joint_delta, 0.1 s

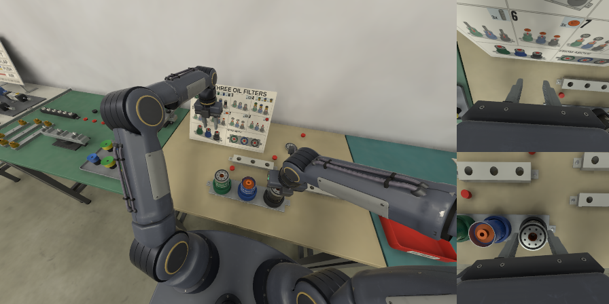R joints -27 10 7 125 -32 49 47, 343 -94 101, 21 2 -98, 10 -100 0, 59. L joints -7 35 -5 67 -18 80 6, 561 241 152, 0 0 -100, 0 -100 0, 42. Torso joints 462. Base. Camera 47 20 621, 62 16 -77, 25 -97 0

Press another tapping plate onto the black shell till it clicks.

R501507498502498495502489 L500500500499500501500500 B500500500
